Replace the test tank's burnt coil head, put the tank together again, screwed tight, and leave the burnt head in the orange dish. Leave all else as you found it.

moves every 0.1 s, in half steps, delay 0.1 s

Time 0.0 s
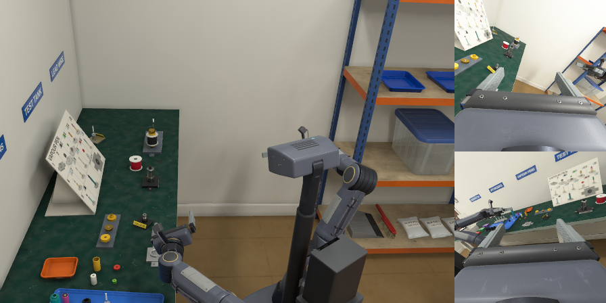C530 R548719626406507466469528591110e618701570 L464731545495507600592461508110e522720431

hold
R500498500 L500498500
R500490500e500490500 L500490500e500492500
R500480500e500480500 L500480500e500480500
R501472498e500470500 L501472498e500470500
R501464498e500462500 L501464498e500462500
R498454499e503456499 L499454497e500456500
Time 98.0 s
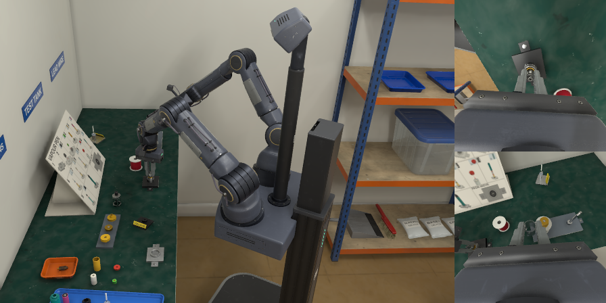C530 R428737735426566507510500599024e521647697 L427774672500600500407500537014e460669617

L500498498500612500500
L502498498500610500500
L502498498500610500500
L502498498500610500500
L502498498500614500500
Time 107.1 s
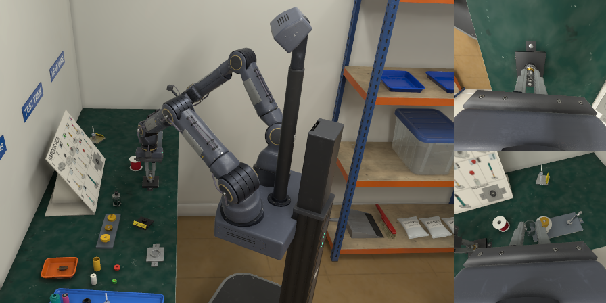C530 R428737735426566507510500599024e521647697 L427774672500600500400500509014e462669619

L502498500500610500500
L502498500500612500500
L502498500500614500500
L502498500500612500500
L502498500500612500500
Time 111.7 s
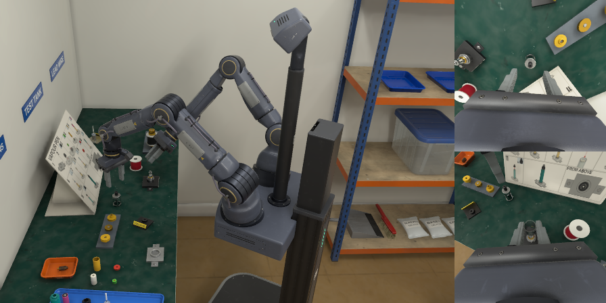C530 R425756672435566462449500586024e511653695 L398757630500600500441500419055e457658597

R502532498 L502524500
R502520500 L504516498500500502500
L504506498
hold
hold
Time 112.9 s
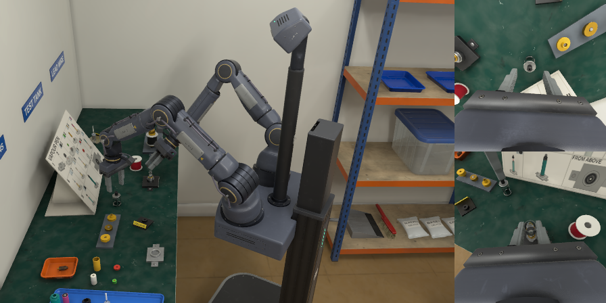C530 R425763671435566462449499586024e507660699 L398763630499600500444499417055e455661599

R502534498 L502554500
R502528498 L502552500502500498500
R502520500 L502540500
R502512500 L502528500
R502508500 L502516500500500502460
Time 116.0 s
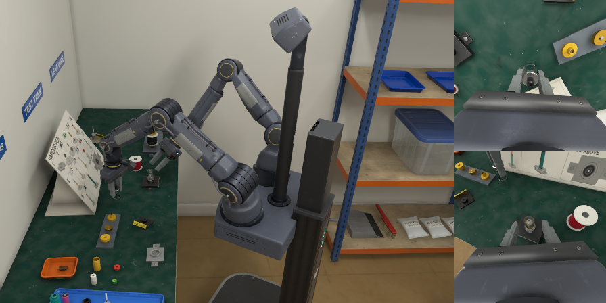C530 R431763677435567463449499586050e512658702 L398767630500600500457501410031e454663600

R506446598502528496500 L519436524500398500500
R494454610498538494500 L531448541498394500500
R489458614492548494500 L541460555498394500500
R487458618488552496500 L548472567500392500500
R487458616488550498500 L552484573500392500500
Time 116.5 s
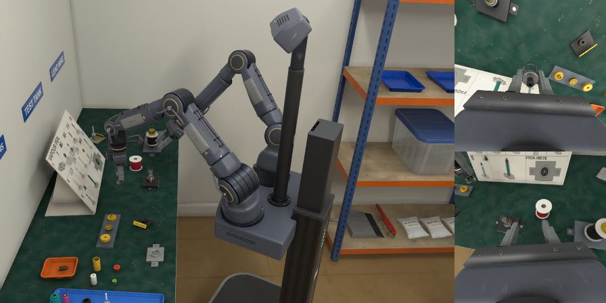C530 R432749701431569480474501596050e522648700 L403753638500600500541500409031e465656608

R489460612494542502500 L554492573500392500500
R488462604502532504500 L552494571500394500500
R490466594508524506500 L554496573500392500500
R494474568512512506500 L552498571500394500500
R497482544510506504500 L550500569500392500500
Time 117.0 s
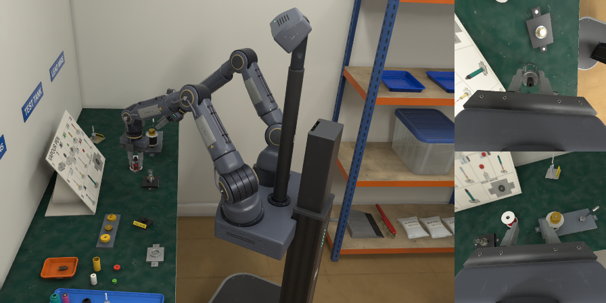C530 R429740729426567502507505600050e522647699 L416750657500600500598500479031e478657623

R498490518 L543502559502398500500
L535506547502406502500e541528545
L525512529500424500500
R502498496 L514518516500450500500
L504526506500472500500
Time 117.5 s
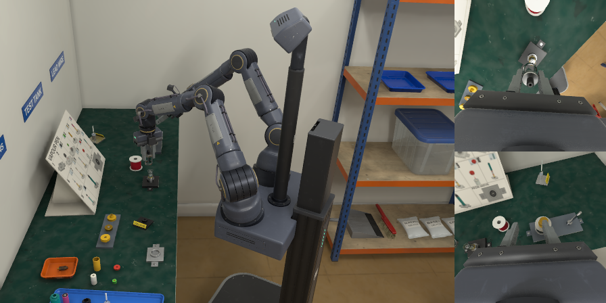C530 R428738735425566507509501600050e523647699 L426752671500600500580500559031e489663635

L502528500
L500524496500498500500
L502514496
hold
hold
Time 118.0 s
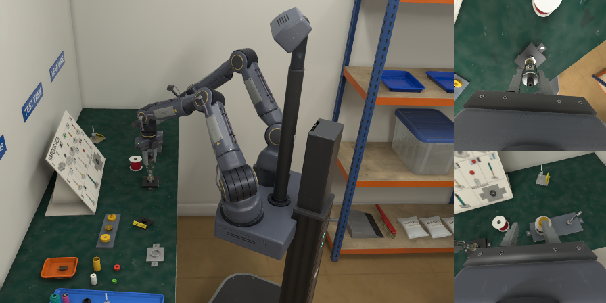C530 R428738735425566507509501600050e523647699 L427758672500600500572500569031e489667637

hold
L500498498
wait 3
L502508496
L502520496
L500530496
L500534498
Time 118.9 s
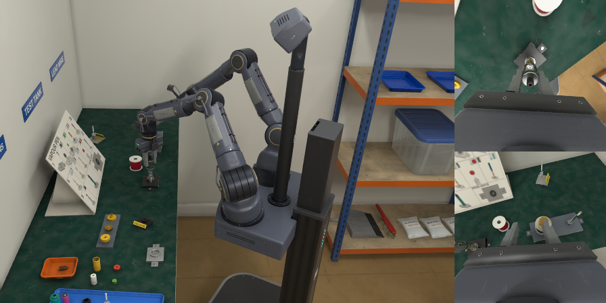C530 R428738735425566507509501600050e523647699 L427760672500600500572500569031e489668638

L500532498
L502528498
L502522496
L502516498
L502512498
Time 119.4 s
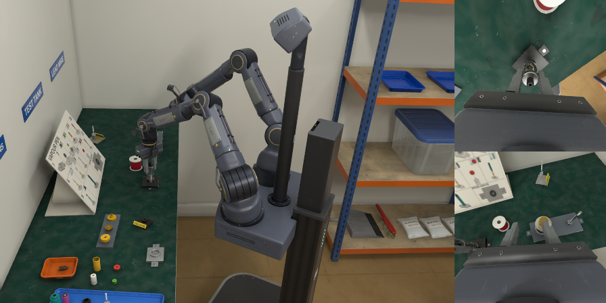C530 R428738735425566507509501600050e523647699 L427768672500600500572500569031e487671639

L500510498
hold
hold
hold
L500500498502528500500
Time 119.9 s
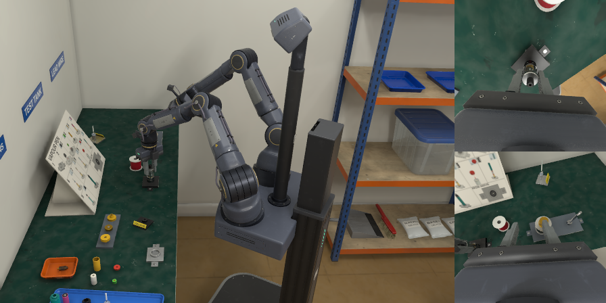C530 R428738735425566507509501600050e523647699 L427770672500600500572500569031e487673640

L500500498502560500500
L500500498500588500500
L500500498500604500500
L500500498502612500500
L500500498502612500500
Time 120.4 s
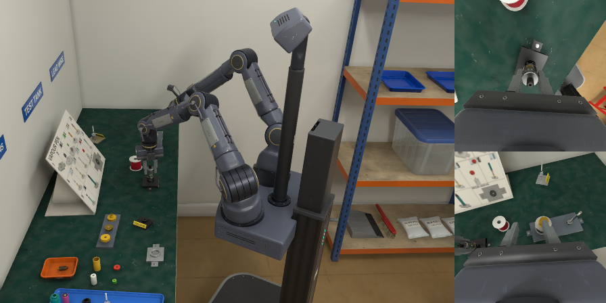C530 R428738735425566507509501600050e523647699 L427770672500600500598500522031e483670637

L500500498502612500500
L500500498500612500500
L500500498500610500500
L500500498500610500500e478496481
L500500498500612500500
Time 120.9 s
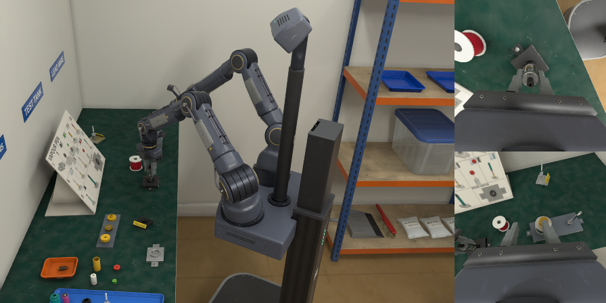C530 R428738735425566507509501600050e523647699 L427771672500600500572500431031e477667631

L500500498502610500500
L500500498502612500500
L500500498500612500500
L500500498500612500500
L500500498500612500500
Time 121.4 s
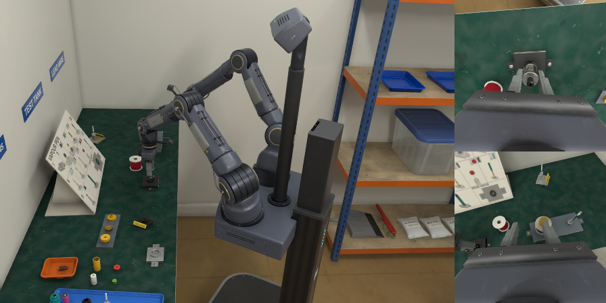C530 R428738735425566507509501600050e523647699 L427771672500600500483500402031e470666625

L500500498500612500500
L500498498500610500500
L500498498500612500500
L500498498500610500500
L500498498500610500500
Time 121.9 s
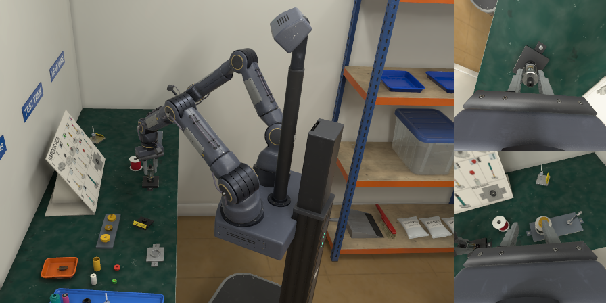C530 R428738735425566507509501600050e523647699 L427771672500600500408500461031e464667619

L500498498500612500500
L500498498502612500500
L500498498502612500500
L500498498500610500500
L500498498500610500500
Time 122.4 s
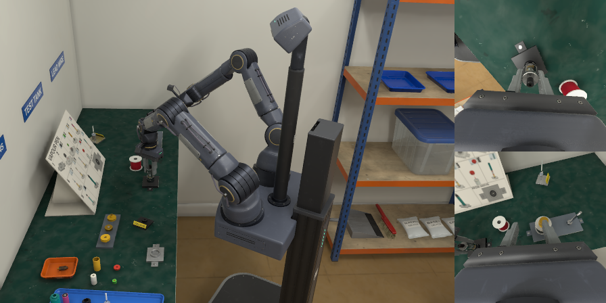C530 R428738735425566507509501600050e523647699 L427771672500600500416500555031e457669613

L500498498500612500500
L500498498500612500500
L500498498500610500500
L500498498500610500500
L500498500502610500500
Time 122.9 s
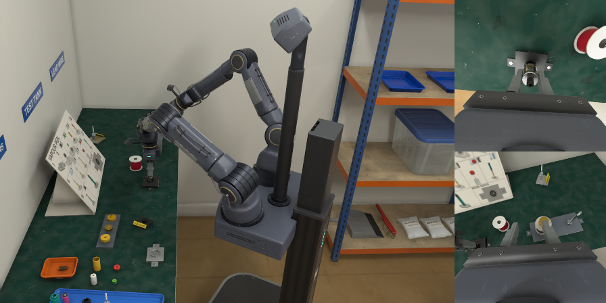C530 R428738735425566507509501600050e523647699 L427771672500600500499500600031e452673609

L500498500502608500500
L500498500500592500500
L500498500502572500511
L500498500502540500500
L500498500500516500500
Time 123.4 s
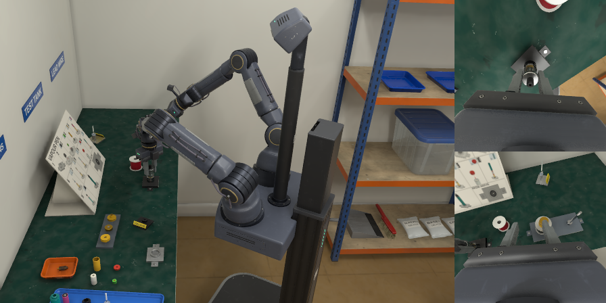C530 R428738735425566507509500600050e523647699 L427771672500600500574500567031e448677605

hold
L502500498500500500500
hold
hold
hold
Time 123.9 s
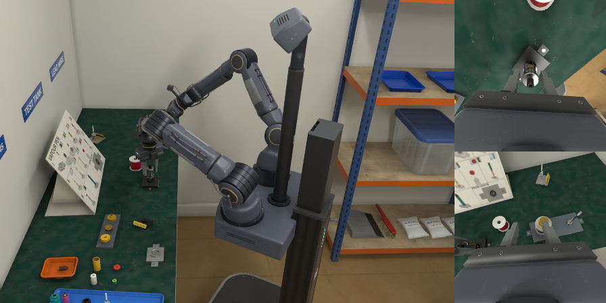C530 R428738735425566507509500600050e523647699 L427771672500600500579500561042e448677605

L502498498500470500500
L502498498500438500500
L502498500500410500500
L502498500500398500500
L500498498500392500500
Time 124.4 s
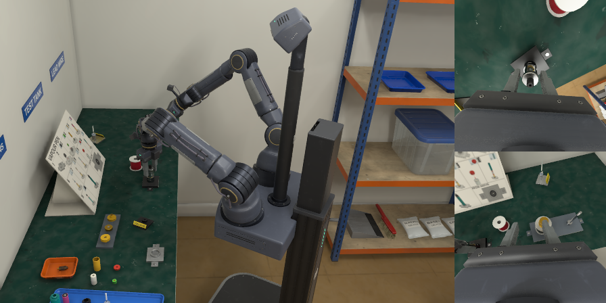C530 R428738735425566507509500600050e523647699 L427771672500600500551500586042e449676607

L502498498500390500500
L502498498500390500500
L502498498500386500500
L502498498500388500500
L502498498500388500500
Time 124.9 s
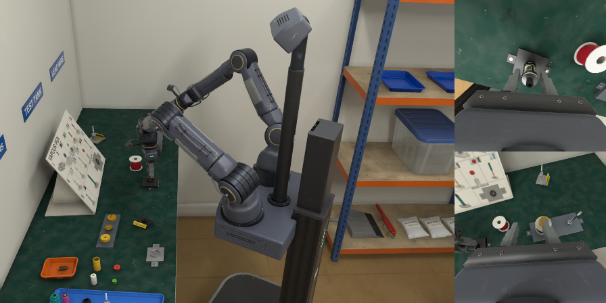C530 R428738735425566507509500600050e523647699 L427771672500600500459500591042e454672611

L502498500500390500500
L500498498500388500500
L500498498500386500500
L502498498500388500500
L502500498500388500500
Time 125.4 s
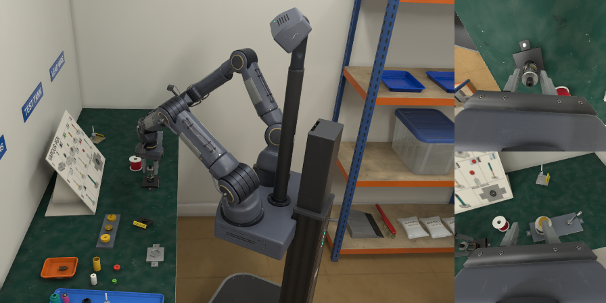C530 R428738735425566507509500600050e523647699 L427771672500600500401500516042e460668616

L502500498500388500500e529496529
L500498498500388500500
L502498498500390500500
L500498498500388500500
L502500498500388500500
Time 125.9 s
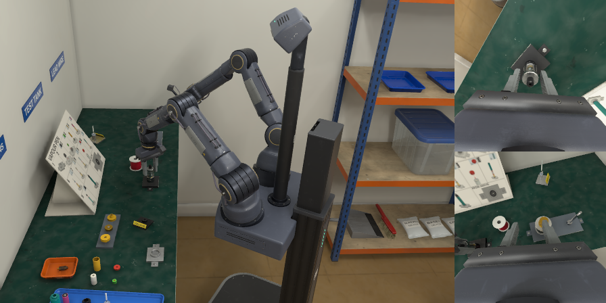C530 R428738735425566507509501600050e523647699 L427771672500600500432500427042e467667622

L500498498500388500500
L502498498500388500500
L502498498500390500500
L502500498500392500500
L502500498502390500500
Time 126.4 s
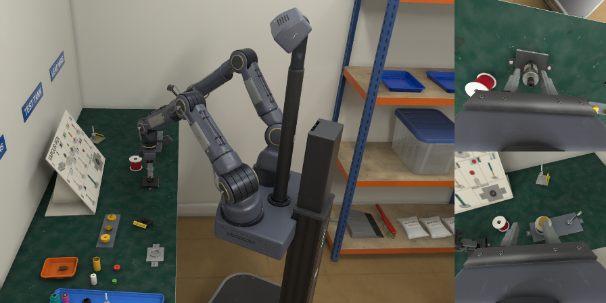C530 R428738735425566507509501600050e523647699 L427771672500600500524500403042e473667628

L500498498500388500500
L500498496500388500500
L500498498500392500500
L502500496500390500500
L502500498500390500500
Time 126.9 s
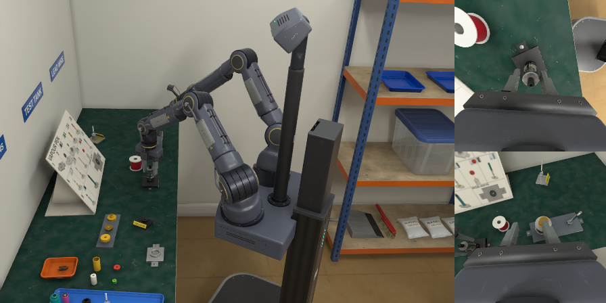C530 R428738735425566507509501600050e523647699 L427771672500600500594500466042e480669634

L502498498500388500500
L502498498500390500500
L500498498500406500500
L500498498500428500500
L500498498500458500500
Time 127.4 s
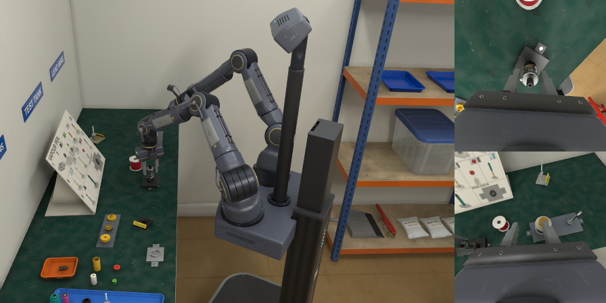C530 R428738735425566507509501600050e523647699 L427771672500600500584500555042e485672639

L502498498
hold
L502500496500502502460
L500498498500500502460
L500498498500500500460
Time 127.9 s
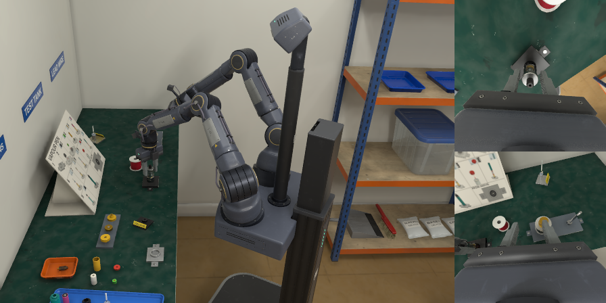C530 R428738735425566507509501600050e523647699 L427771672500600500572500569042e486673639

hold
L502500498500500500490
L502500498500500500490
L502500498500506500490
L502500498500530500500e498500498
L502500498500560500500
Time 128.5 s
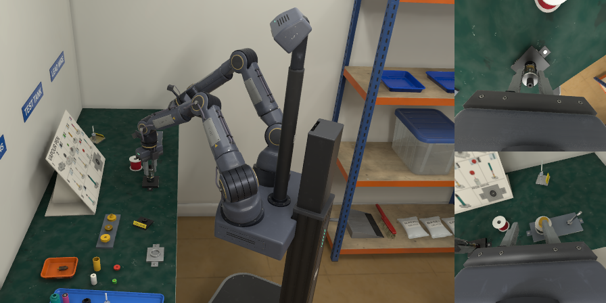C530 R428738735425566507509501600050e523647699 L427771672500600500573500569031e487673640

L502500498500586500500
L502500496500602500500
L502500496500610500500
L500500496500610500500
L500500496500612500500
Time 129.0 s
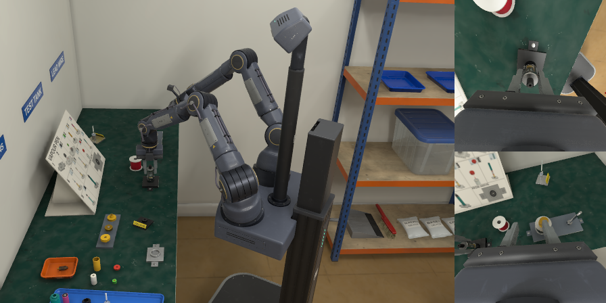C530 R428738735425566507509501600050e523647699 L427771673500600500600500502031e483670636

L500500496500614500500
L500500498500610500500
L500500498500610500500
L500500498500612500500
L500500498500612498500
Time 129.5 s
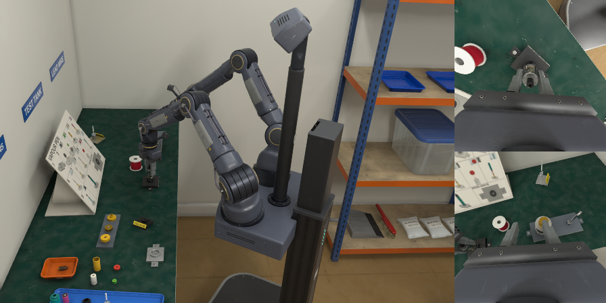C530 R428738735425566507509501600050e523647699 L427771672499600500557500418031e476667630

L498500498500610498500
L498500498500610500500e476502483
L498500498500614500500
L498500500500610500500
L498500500502610500500
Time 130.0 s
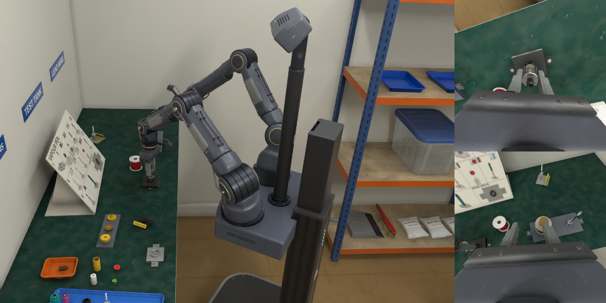C530 R428738735425566507509501600050e523647699 L427771672500600500463500407031e469666624

L498500500502612500500
L500500500502612500500
L500500500502610500500
L500500500502610500500
L500500500502610500500
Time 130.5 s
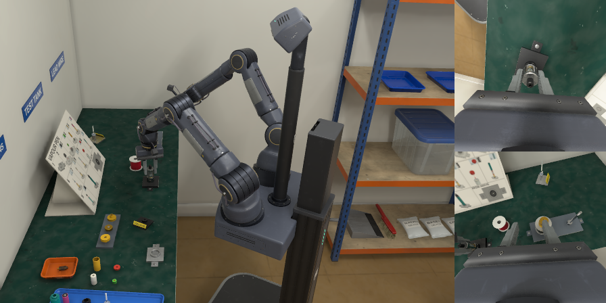C530 R428738735425566507509501600050e523647700 L427771672500600500402500480031e462667618

L500500500500612500500
L500500500500610500500
L502500500502612500500
L502500500502612500500
L502500500500612500500
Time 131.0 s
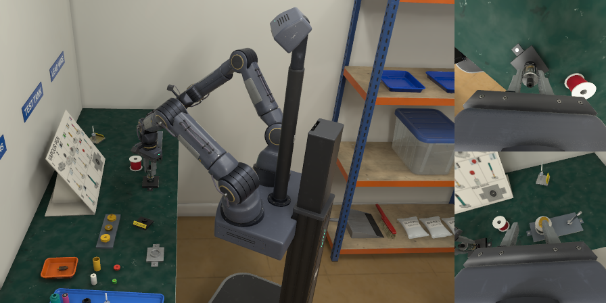C530 R428738735425566507509501600050e523647699 L427771672500600500428500570031e456670613

L502500500500610500500
L502500500502612500500
L502500500500610500500
L502500500500610500500
L502500498502608500500
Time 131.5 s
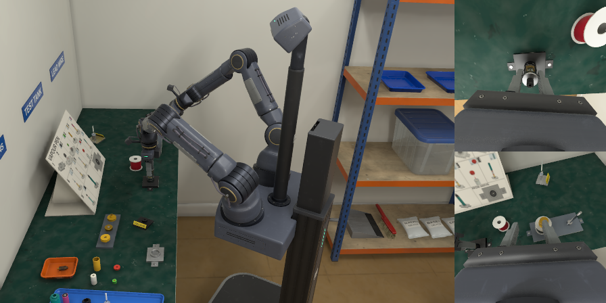C530 R428738735425566507509500600050e523647700 L427771672500600500518500598031e451674608

L502498498502594500500
L502498498500574500500
L502498498500542500500
hold
hold
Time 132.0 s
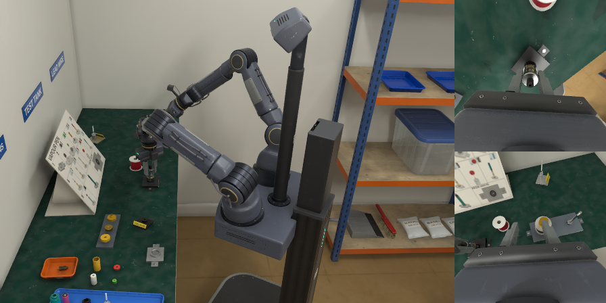C530 R428738735425566507509501600050e523647700 L427771672500600500578500562031e448677605

hold
L502498498500500500511
hold
hold
hold
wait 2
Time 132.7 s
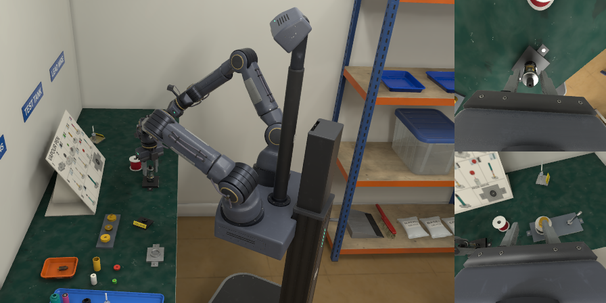C530 R428738735425566507509500600050e523647700 L427771672500600500579500561042e448677605

L500500498500484500500
L500500498500456500500
L502498498500426500500
L502498498500404500500
L502498498500394500500
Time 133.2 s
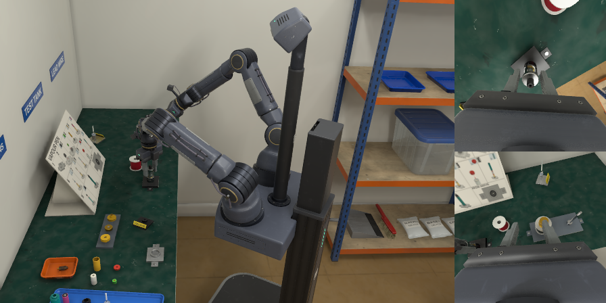C530 R428738735425566507509500600050e523647700 L427771672500600500559500581042e449676606

L500498500502388500500
L500498498500388500500
L502498498500390500500
L502498498500388500500
L502498498500388500500
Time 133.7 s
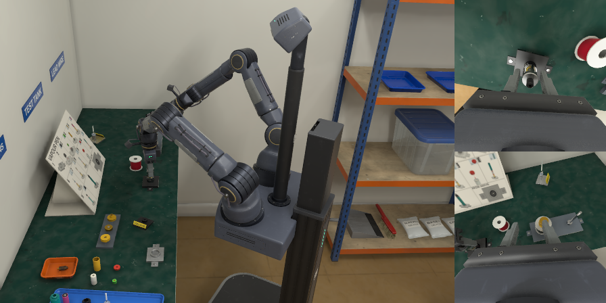C530 R428738735425566507509500600050e523647700 L427771672500600500468500595042e454672610

L502498498500390500500
L500498498500388500500
L502498500500388500500
L500498498500388500500
L502500498500388500500
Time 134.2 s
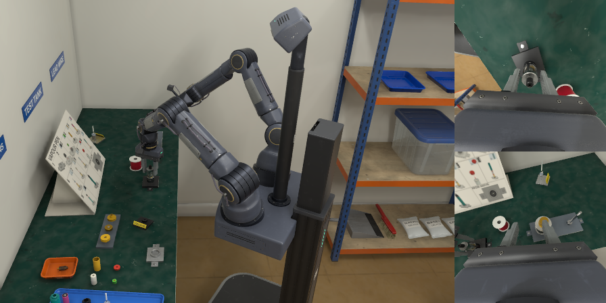C530 R428738735425566507509500600050e523647700 L427771672500600500403500526042e459669615

L502500498500390500500
L502498498500388500500
L500498498500388500500
L502498498500388500500
L502500498500390500500
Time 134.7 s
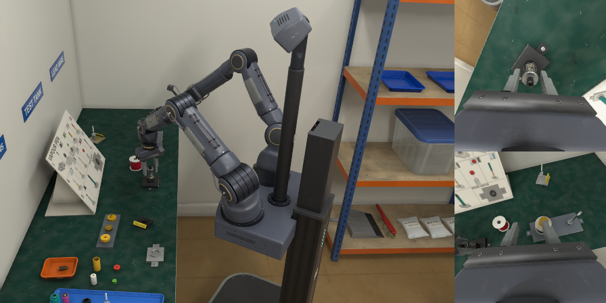C530 R428738735425566507509501600050e523647699 L427771672500600500425500434042e465667621

L502498498500388500500
L500498498500388500500e529504527
L502498498502388500500
L502500498500388500500
L502500498500388500500
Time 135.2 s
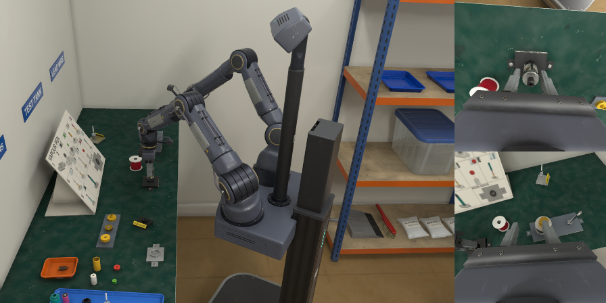C530 R428738735425566507509501600050e523647699 L427771672500600500513500401042e473667627

L500498498500390500500
L502498496500388500500
L500498496500388500500
L502498498500388500500
L500500498500388500500
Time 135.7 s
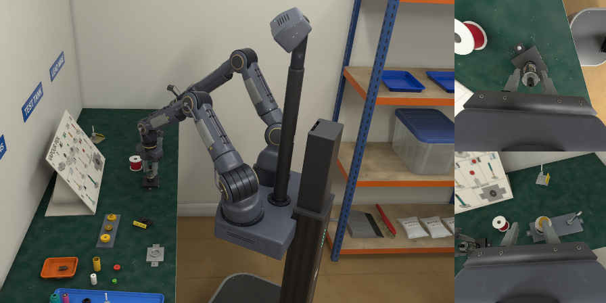C530 R428738735425566507509501600050e523647699 L427771672500600500590500456042e479668633

L502498498500390500500
L502498498500390500500
L502498498500398500500
L500500498500416502500
L500500498500444502500
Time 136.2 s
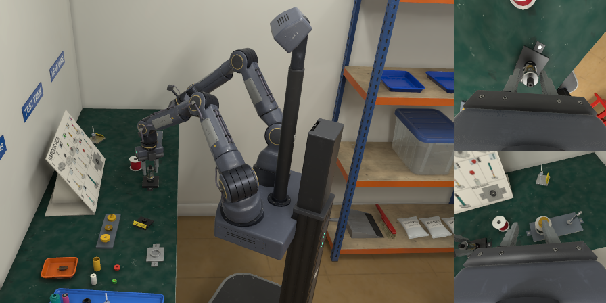C530 R428738735425566507509501600050e523647699 L427771672501600500587499549042e485672638

L500498498500472500500
hold
hold
L502500496500502500460
L502500496500502500460
